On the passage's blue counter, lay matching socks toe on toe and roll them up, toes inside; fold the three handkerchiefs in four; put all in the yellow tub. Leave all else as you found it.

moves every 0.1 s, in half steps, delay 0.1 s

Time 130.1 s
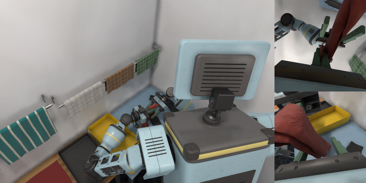C544 R524737439428553456448500586070e619728414 L532717434587505550450500587004e450720338

R521484506
R524480509
R527478510
R530478513
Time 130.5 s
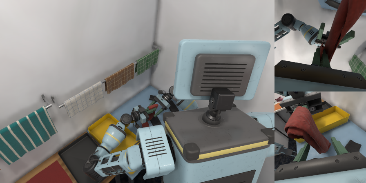C544 R529733440428553456448500586070e622729415 L532717434587505550450500587004e450720338

R530482515
R529486516
R527492516500500500496
R527496516504500494500
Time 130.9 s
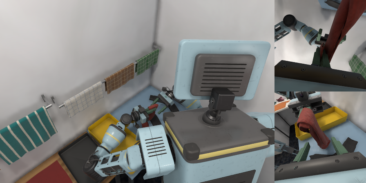C544 R535729444428553456448500586070e625728417 L532717434587505550450500587004e450720338

R527502518510500486496
R528504520511500482500
R528506520511500482496
R529508522511500482500
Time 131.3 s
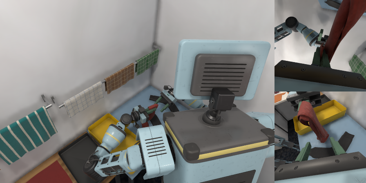C544 R541730448433563460448500586058e629725420 L532717434587505550450500587004e450720338

R530508521511500482496
R529508524511500482500
R529508524511500483496
R518506515507500489500
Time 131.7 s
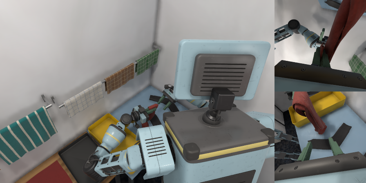C544 R547731452442574465448500586050e631721423 L532717434587505550450500587004e450720338

R506502504503500495496
hold
R500500500500500500496
R500500500
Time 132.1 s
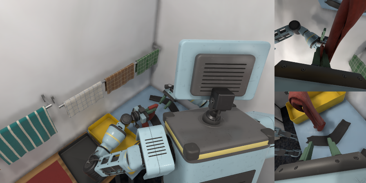C544 R549732454445577467449500586046e632720425 L532717434587505550450500587004e450720338

hold
L500500500503500503500
L500500500527500516500
L500500500555502530500
R500500500500500500497 L500500500568504538500e517520494
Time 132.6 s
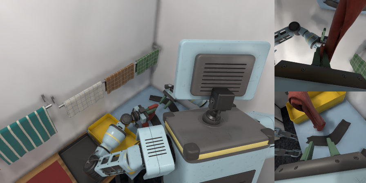C544 R549732454445577467449500586042e632720425 L532717434586505550450491586004e451721338

L500500500568504538500
L500500500568504538500
L500502500568504538500
L500500500569502540500
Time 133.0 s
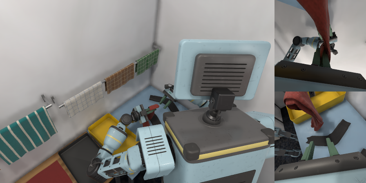C544 R549732454445577467449500586039e632720425 L532717434587505550463439570004e455726336

L500500500568502538500
L500498500568504538500
L500500500569504540500
L500500500568504538500
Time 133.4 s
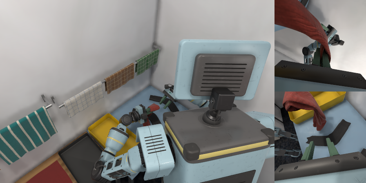C544 R549732454445577467449500586039e632720425 L532717434586505550484408536004e460730335

L500500500568504538500
L501500502568504538500
L500500500569504540500
L500500500569504540500
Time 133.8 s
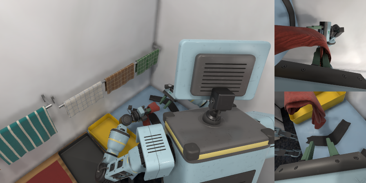C544 R549732454445577467449500586039e632720425 L532717434586505550517403481004e464734335

L500500500568504538500
L500500500570504538500e513510500
L500500500570504538500
L500500500568504538500
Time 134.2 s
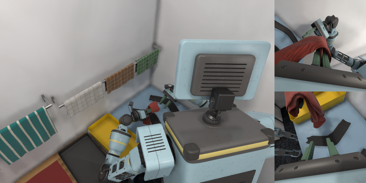C544 R549732454445577467449500586039e632720425 L532717434586505550540433437004e468737335

L500500500568502538500
L500498500569502540500
L500500500569504540500
L500500500568504538500
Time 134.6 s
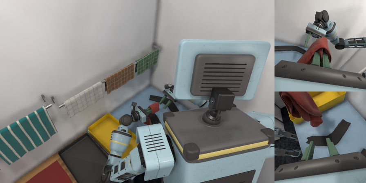C544 R549732454445577467449500586039e632720425 L532717434586505550551485415004e471739335

L501500502565504535500
L500500500542502524500
L500500500
hold
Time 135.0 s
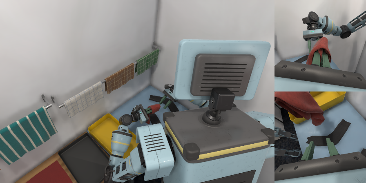C544 R549732454445577467449500586039e632720425 L532717434586505550546533418004e474741335

hold
hold
hold
hold
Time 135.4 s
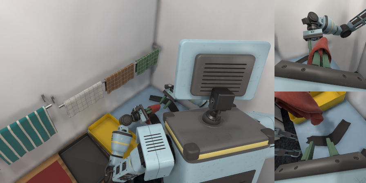C544 R549732454445577467449500586039e632720425 L532717434586505550546534418004e474741335

hold
hold
hold
hold
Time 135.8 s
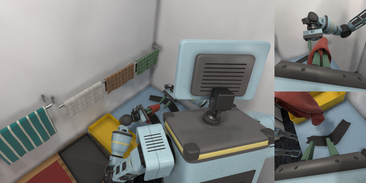C544 R549732454445577467449500586039e632720425 L532717434586505550546534418004e474741335

hold
hold
hold
hold
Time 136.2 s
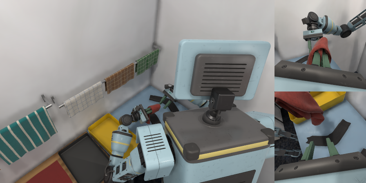C544 R549732454445577467449500586039e632720425 L532717434586505550546534418004e474741335

hold
hold
hold
hold
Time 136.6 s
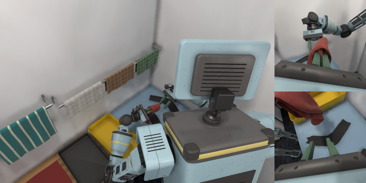C544 R549732454445577467449500586039e632720425 L532717434586505550546534418004e474741335

Le475486500
Re506496504 Le451470500
Le443460500
Le446458503
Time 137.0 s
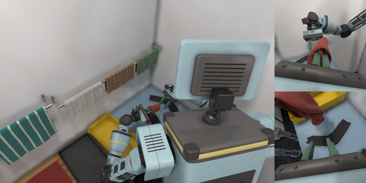C544 R549732454445577467449500586039e632720425 L532717434586505550546534418004e469738335

Le451458504
Le456458507
Le470470504
hold
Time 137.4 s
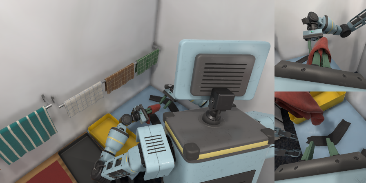C544 R549732454445577467449500586039e633719425 L532716434586505550546534418004e458729336

hold
hold
hold
L499500504511496507500
L499500509522492514500
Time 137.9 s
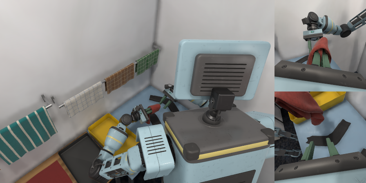C544 R549732454445577467449500586039e633719425 L532716434586505550546534418004e456727336

L499500509527488516500
L499500509527488518500
L499500509525488519500
L499500511525488519500
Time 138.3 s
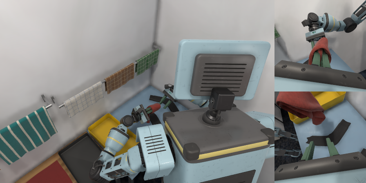C544 R549732454445577467449500586039e633719425 L532716436582506557546553429004e457728335

L499500511526488521500
L497500510524488521500e494494500
L497500510524488521500e494494500
L497500510524490521500
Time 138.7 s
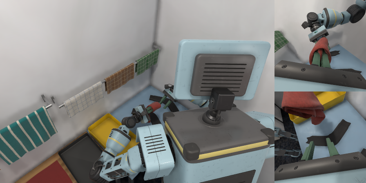C544 R549732454445577467449500586039e633719425 L532716438576506565542572444004e457728334

L498500511522490522500
L498502511520488523500
L497500510522488522500
L497500510523488524500
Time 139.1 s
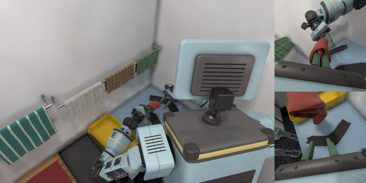C544 R549732454445577467449500586039e633719425 L531717440569507572533586461004e457729334

L497500510521488525500
L497500510519488525500
L497500510519490525500
L499500509520490527500
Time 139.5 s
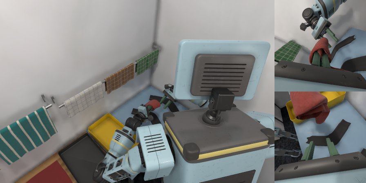C544 R549732454445577467449500586039e633719425 L530717442561507579519596477004e462733333

L497502505527496537500
L499500503536502549500
L500500500540504554500
L500500500540504554500
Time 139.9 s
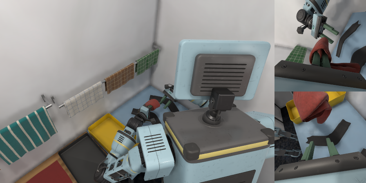C544 R549732454445577467449500586039e633719425 L530717443557507582497600494004e462733334

L500500500538504555500e477478508
L500502500538504555500
L500500500540504554500
L500502500538506555500
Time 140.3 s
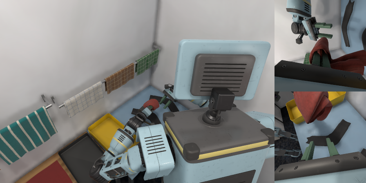C544 R549732454445577467449500586039e633719425 L530717443557507582453585525004e457728336

L500500500538506555500
L498500501540504554500
L498500501540504554500
L500500500538504555500
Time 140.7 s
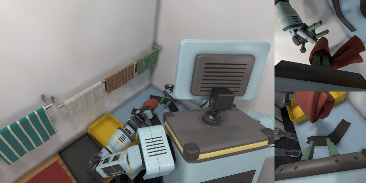C544 R549732454445577467449500586039e633719425 L530717443557507582427549547004e452723338

L500500500538504557500
L500500500540504554500e490486508
L500500500540506554500
L500500500538506555500
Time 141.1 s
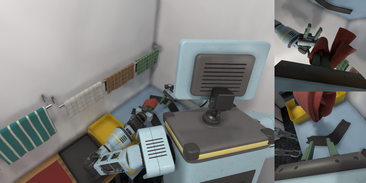C544 R549732454445577467449500586039e633719425 L530717443557507582418500557004e449719340

L500500500538504555500
L500500500536504551500
L500500500522502533500
hold
